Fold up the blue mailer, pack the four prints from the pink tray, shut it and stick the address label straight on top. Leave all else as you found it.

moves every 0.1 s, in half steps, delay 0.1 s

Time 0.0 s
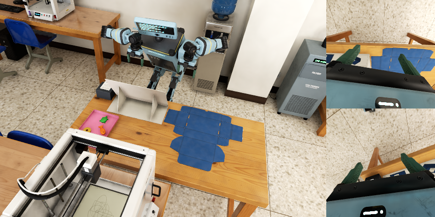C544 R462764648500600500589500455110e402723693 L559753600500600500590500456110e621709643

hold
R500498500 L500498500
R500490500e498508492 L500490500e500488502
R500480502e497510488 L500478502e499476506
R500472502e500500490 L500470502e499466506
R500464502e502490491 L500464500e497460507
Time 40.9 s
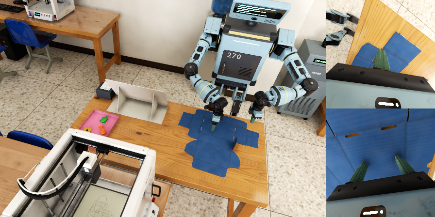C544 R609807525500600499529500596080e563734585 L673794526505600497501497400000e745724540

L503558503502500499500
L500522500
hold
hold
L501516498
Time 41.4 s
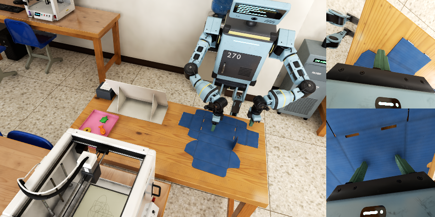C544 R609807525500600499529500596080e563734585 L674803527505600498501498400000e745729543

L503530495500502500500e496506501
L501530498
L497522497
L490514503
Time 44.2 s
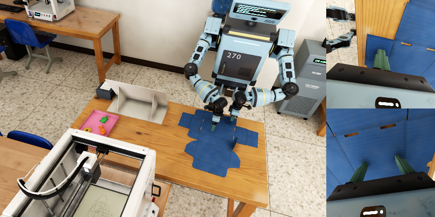C544 R609807525500600499529500596080e563734585 L644800538500600500467500406000e722730539

L565438450499480496500e561456487
L576466432499474496500e567468495
L580486423499474496500
L578498415499478498500
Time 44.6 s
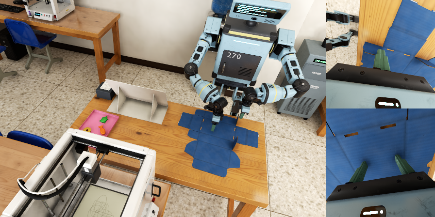C544 R609807525500600499529500596080e563734585 L658789527502600499481499402000e735722537

L575504412499484498500
L574508410499486498500
L572510411499486498500
L571516413499488498500
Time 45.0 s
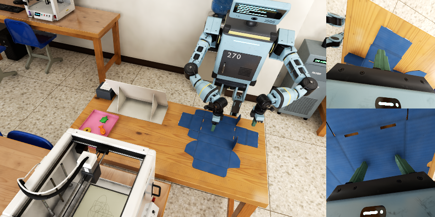C544 R609807525500600499529500596080e563734585 L672789511504600499492499400000e742721538

L564528419499488496500
L544560444498492499500e495514504
L521586473e485528504
L506566492
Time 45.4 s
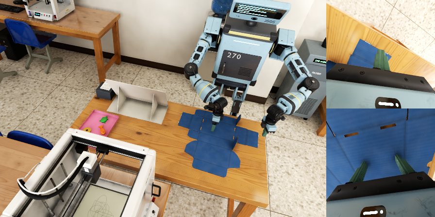C544 R609807525500600499529500596080e563734585 L685796495505600499500499400000e744721539

L499526498
hold
hold
L499516502500498500500
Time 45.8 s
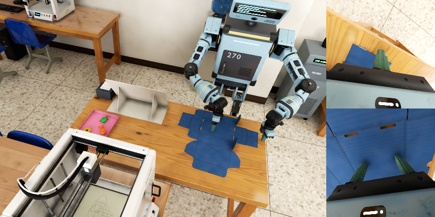C544 R609807525500600499529500596080e563734585 L686804494505600498500498400000e742724540

L498528507500496500500
L498530507
L498522501
L490514501
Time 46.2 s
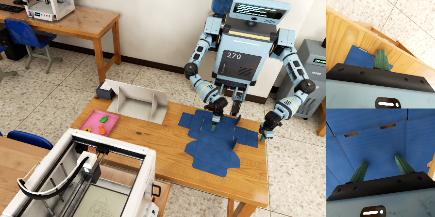C544 R609807525500600499529500596080e563734585 L686808496505600498502498400000e741727541

L481506505
L471506508502500499500
L469506509
L479502506
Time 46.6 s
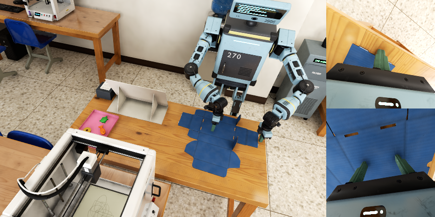C544 R609807525500600500529500596080e563734585 L684809496506600498502498400000e739727540

L481498505
L481490505
L481478505
L477466507
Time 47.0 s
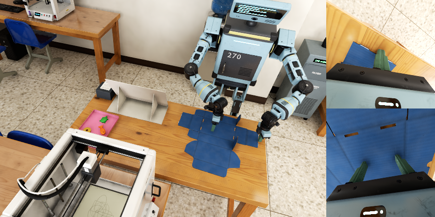C544 R609807525500600500529500596080e563734585 L683807496507600498502498400000e739727540

L471460508
L462458511502502506500
L452458516502504508500
L435460521503508510500
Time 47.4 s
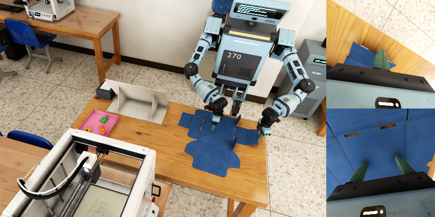C544 R609807525500600500529500596080e563734585 L681800497508600497502497400000e739724539

L424468524504510507500
L418486527504512507500e456496490
L424502524504510505500e452502493
L429518522502510506500
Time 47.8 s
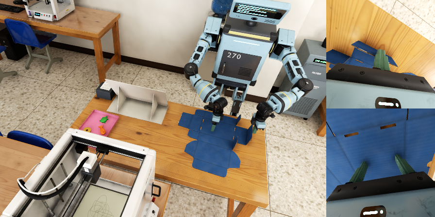C544 R609807525500600499529500596080e563734585 L665793503503600499495499400000e731722537

L435534521501512504500
L451552516501512502500
L467556509501510502500
L505518496502502501500
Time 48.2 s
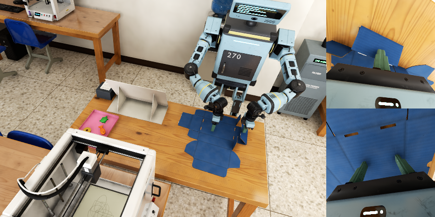C544 R609807525500600499529500596080e563734585 L653800507501600499487500401000e721728538

L539474485500494500500
L566466475500496500500
L571488473500504500500
L560524479502506499500
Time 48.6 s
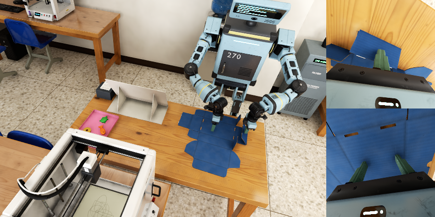C544 R609807525500600499529500596080e563734585 L662797504500600500488500401000e731725538

L539548485500504500500e518510505
L521540492500502500500
hold
hold
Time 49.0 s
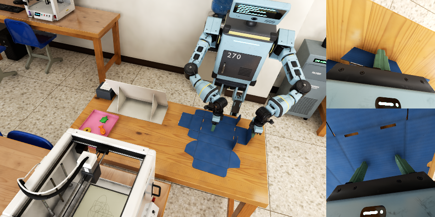C544 R609807525500600499529500596080e563734585 L669804501500600500485500401000e734726538

L499502498
L499506498
L499516496
L499528496
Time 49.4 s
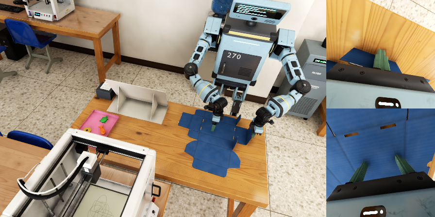C544 R609807525500600499529500596080e563734585 L670804501500600500485500401000e734726539

L499530498
L498524499
L490514501
L479508506
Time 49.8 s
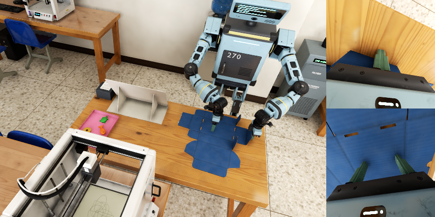C544 R609807525500600499529500596080e563734585 L669809501501600500485500401000e731729539

L467508509
L463506510
L473504508
L481502505
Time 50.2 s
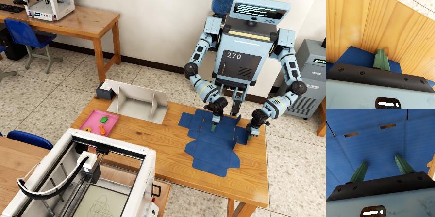C544 R609807525500600500529500596080e563734585 L666809502502600499485500401000e728729539

hold
hold
L483490505
L485476504
L481462505
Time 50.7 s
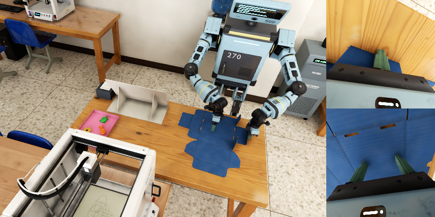C544 R609807525500600500529500596080e563734585 L666807502502600499485500401000e729728539

L475456507
L464452512
L456452515
L451460516
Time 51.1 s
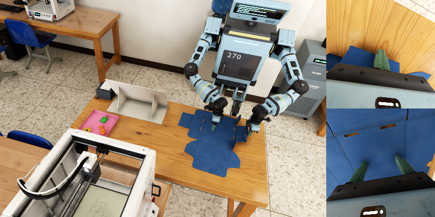C544 R609807525500600500529500596080e563734585 L664799503502600499485499401000e729725538

L454472515
L456480515e471488494
L467484509502502501500
L507490496501516502500
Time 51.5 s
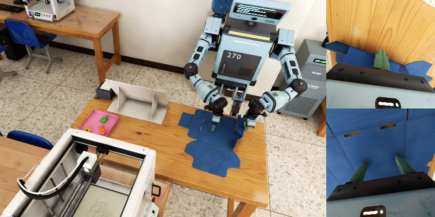C544 R609807525500600499529500596080e563734585 L655792506501600499485500401000e724723536

R497518505 L549488482500526500500
R477492498 L551464481500524500500
R452460491502500501490 L523438492501516502513
R428442481501506502500 L488434508500508500500
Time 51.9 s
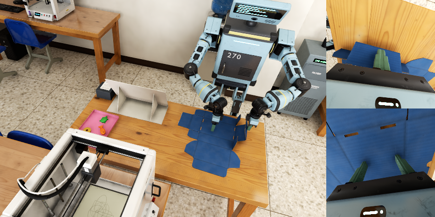C544 R606805525500600500529500596080e560732585 L661786504500600500470500405000e731718535

R418450482501510502470e460462507 L464450519502502499534
R412476481501518502500 L453476524502500499500
R406492477501524502473 L451492524502500499529
R404500475501528504500 L449502525
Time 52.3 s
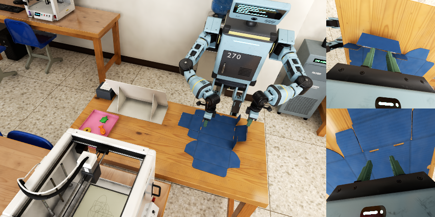C544 R588796521498600500538501592043e552726587 L653776507500600500468500405041e725715534

R402502476501528504474 L447504526500500500530e454498499
R402502478501526504500 L447508527
R407508481501526504485 L447514525500500500510
R429530485501520504500 L441536525
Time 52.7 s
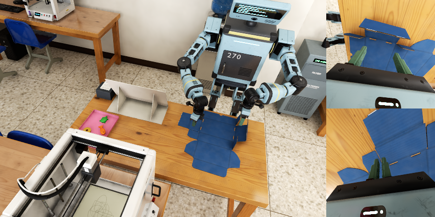C544 R567795515496600501556501583002e551725587 L642776513500600500467500405080e715716534

R454548490501512502500 L432556525
R476538496501506502500 L438574524
R491514498 L451584518
L472594510500500500500
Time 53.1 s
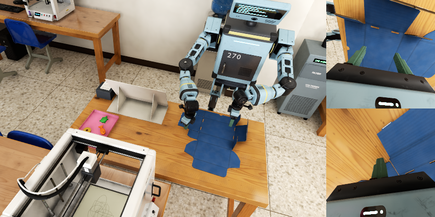C544 R558802513495600502563501578000e555727586 L629788518500600500468500405080e702723538

R502504501 L489596505
L499562502
L501524502
L500502500
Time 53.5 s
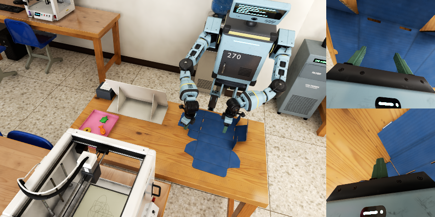C544 R558802513495600502563502578000e555727586 L626804519501600500468500405080e698730542

hold
hold
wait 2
R500504500 L501500502
hold
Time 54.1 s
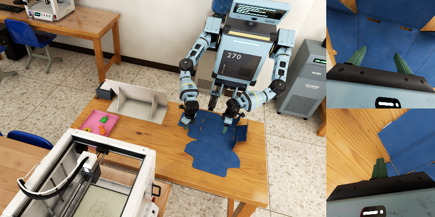C544 R558802513495600502563502578000e555727586 L626804519500600500468500405080e698730542

hold
hold
R500512500 L500516500
R498524501 L499530502e491508507
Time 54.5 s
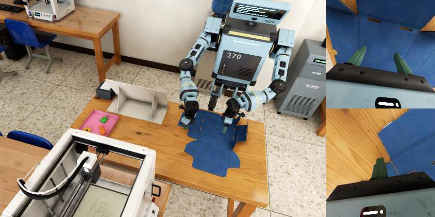C544 R558803513495600502563502578000e555727586 L626804519500600500468500405080e698730542

R501528502 L499536502e490510507
R502522499 L500528500e492510509
R509514495 L502524499e496510507
R517506493
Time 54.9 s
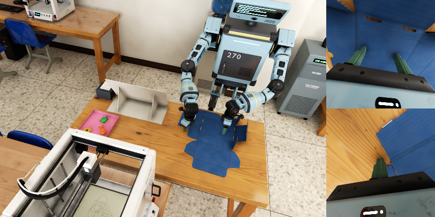C544 R559807513495600502563502578000e559729585 L626808519500600499468500405079e696731544

R524506491
R530506487500498500500
R526502488
R518498491
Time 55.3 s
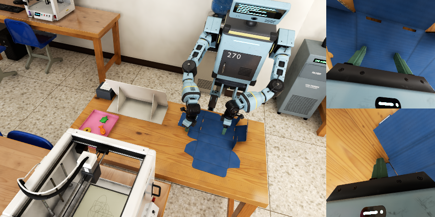C544 R561807512493600502563502578000e560729584 L626808519500600499468500405079e696731543

R514490492
R514480492
R518468489
R521462488
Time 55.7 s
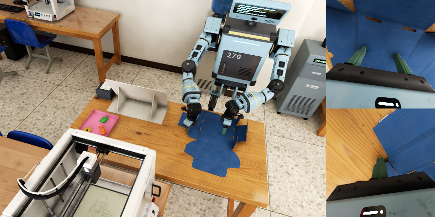C544 R562805512493600503563503578000e559729584 L626808519501600499468500405079e696731543

R531458485495494495500e484478501
R541456482491488496500e480476504
R557456475489480497500e487482499
R571466471487474498500e498490494 L501524502502500501500
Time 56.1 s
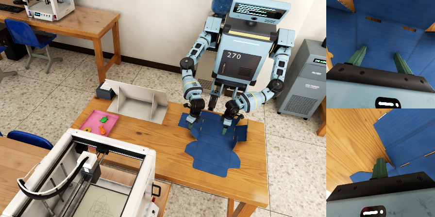C544 R568794510492600497556507582000e555723584 L626808519501600499468500405079e696731543

R579484469485472500500
R577502470486474502500
R569520472486474502500
R557540475487474504500
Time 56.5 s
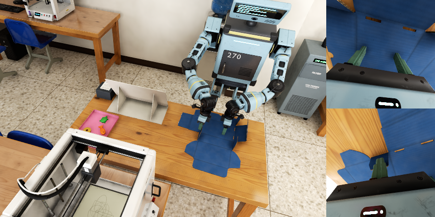C544 R584794504493599485539516591000e559725582 L626808519500600500468500405079e696731543

R541558482490482503500
R526556488
R501504498
R483442505500502500500
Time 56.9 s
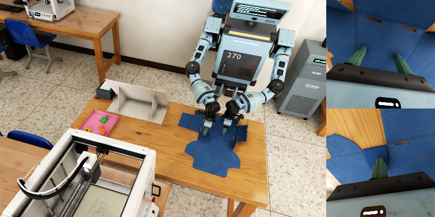C544 R591803502493598481531520593000e565729581 L626808519500600500468500405079e696731543

R465422522504508499500
R455438546508514498500e435466527
R448462567513522496500e430476539
R448480579515526496500e434488546
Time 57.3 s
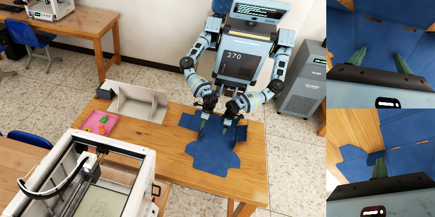C544 R581788511492599486540516590000e551722587 L626808519500600500468500405079e696731543

R461498590513522496500e436500554
R475500596510516497500e440500559
R489506601508514498500
R495506599508512498500
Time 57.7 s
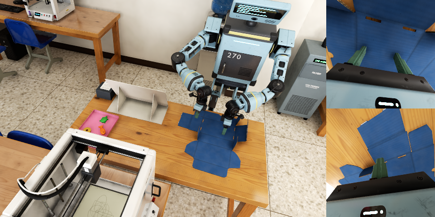C544 R576787532493600494553509585000e538722599 L626808519500600500468500405079e696731543

R495510601508512498500
R495510599508512498500
R496520597508512498500
R497534586508512498500
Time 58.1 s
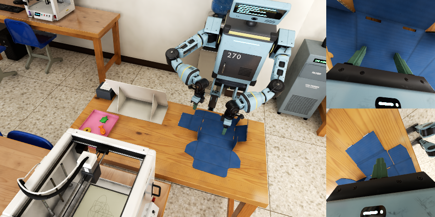C544 R575789554494600499560505580000e529723613 L626808519500600500468500405079e696731543

R497562555
R498580523504502499500e507524510
R499560504
R499522498
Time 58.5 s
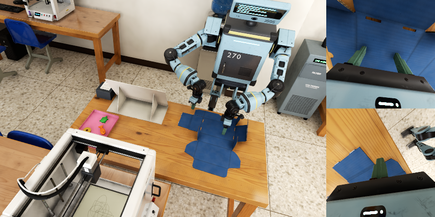C544 R575802562495600502563502578000e529727617 L626808519500600500468500405079e696731543

hold
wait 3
R497502497
R496500495
R496500495
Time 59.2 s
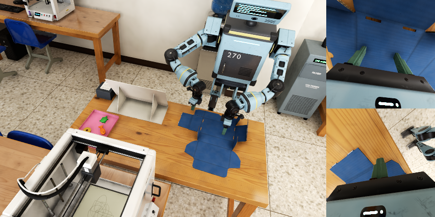C544 R575802562495600502562502578000e529727617 L626808519500600500468500405079e696731544

hold
hold
R496516495
R495530491500498500500
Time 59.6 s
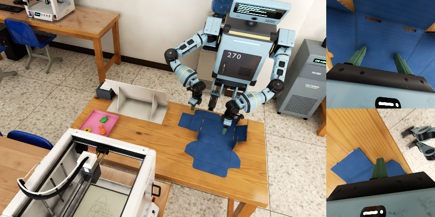C544 R575802561495600502563502578000e529727617 L626808519500600500468500405079e696731544

R496532493
R499524496
R509514495
R517506493
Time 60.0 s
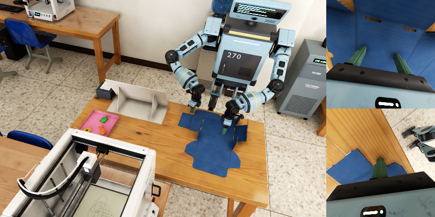C544 R574807560494600502562502578000e531729616 L626808519500600499468500405079e696731544

R526506490
R528506490
R520504490
R514500492
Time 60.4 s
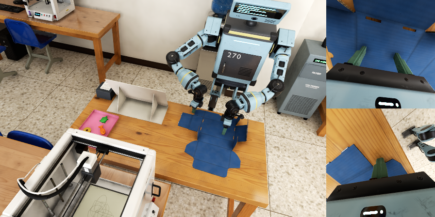C544 R577807559493600502562503578000e533731614 L626808519500600499468500405079e696731543

R514492492
R514482492
R516470491 L501524504
R522462490
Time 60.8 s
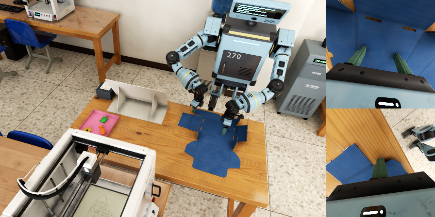C544 R578805559493600503562503578000e532730613 L626808519500600499468500405080e696731543

R530458487498494494500
R539458483498488494500
R550462479498482492500
R559468479498480492500
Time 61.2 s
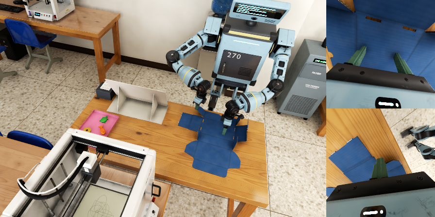C544 R584795557494600502556502583000e533727610 L626808519500600499468500405080e696731544

R565480479498480494500
R563494480500478494500e528504459
R559506479501478496500e530506460
R555520480499480496500e534514465
